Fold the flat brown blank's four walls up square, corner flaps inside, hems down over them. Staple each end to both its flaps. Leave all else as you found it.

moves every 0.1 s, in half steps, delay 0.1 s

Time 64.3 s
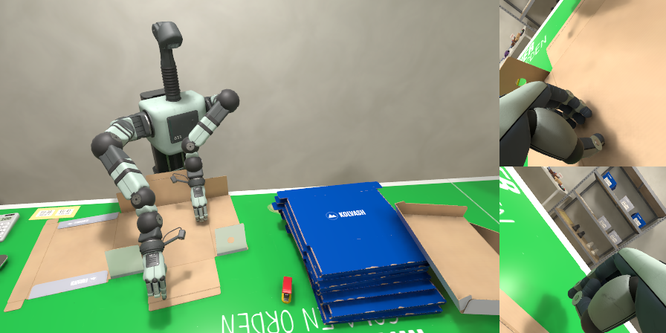C532 R440676372510593464524463410000t518537567i515539604m505537563r492534556e386608457 L447691466500600499473501596025t513477603i517441605m504439605r490436602e478595524

R503496502
Lt500504501
Li500498500
Lt500503500
L501508506
L501512506t500504500
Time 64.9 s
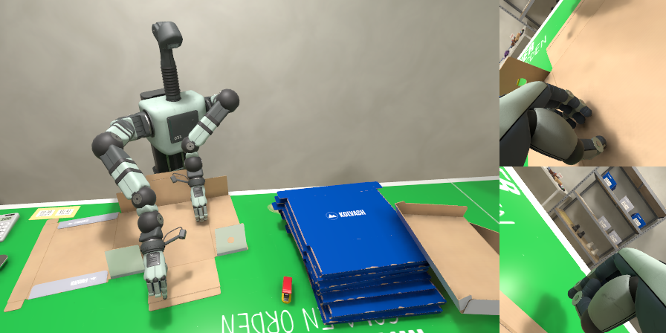C532 R440676371510593464524463410000t518537567i515539604m505537563r492534556e387608457 L447691466500600499473501596028t513480604i517439605m504439605r490436602e478595524

hold
L502514507
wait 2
R500498503
hold
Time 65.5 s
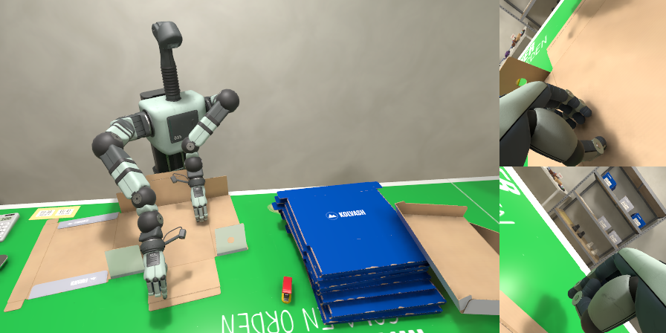C532 R440676372510593464525463411000t518537567i515539604m505537563r492534556e387608457 L447691466500600499473501596029t513481603i517440605m504439605r490436602e478596524

hold
hold
R499520502
R498542503 L501516506
R498552503
